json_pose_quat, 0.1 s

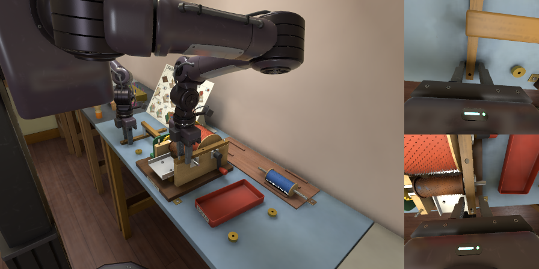R 336 -69 984, -1 0 -100, 0 -100 0, 32. L 299 315 873, -1 0 -100, -1 -100 0, 32. Base. Camera -41 -610 1444, 55 67 -49, 78 -62 4
{"right": {"position": [0.336, -0.069, 0.984], "rotation": [0.000, -1.000, 0.002, 0.003], "gripper": 0.032}, "left": {"position": [0.299, 0.315, 0.873], "rotation": [0.002, -1.000, 0.003, 0.004], "gripper": 0.032}, "base": [0.000, 0.000, 0.000]}

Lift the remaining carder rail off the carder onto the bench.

{"right": {"gripper": 0.008}}
